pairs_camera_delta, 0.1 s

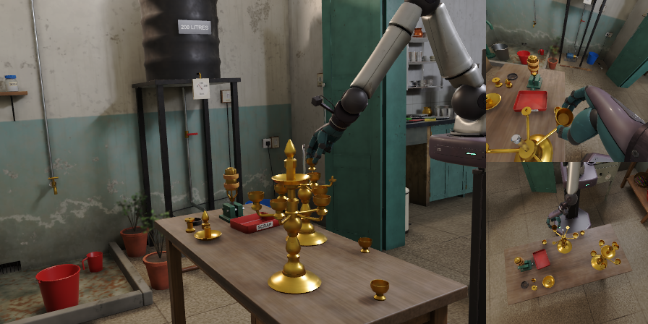R 228 -10 1411, -35 93 8, -15 -14 98, 34, tips 15 22 124, 24 71 125, 6 71 125, -10 42 56, -22 42 51. Base. Camera 462, -5 -99 -15

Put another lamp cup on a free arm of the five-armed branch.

position x=+0 y=+6 z=+1 rotation rx=-0.2 ry=+0.3 rz=-1.7 grip=-15 thumb thumb_x=+1 thumb_y=+10 thumb_z=-2 index index_x=-1 index_y=-5 index_z=-1 middle middle_x=+0 middle_y=-5 middle_z=-2 ring ring_x=+0 ring_y=+0 ring_z=+1 little little_x=+0 little_y=+0 little_z=+0
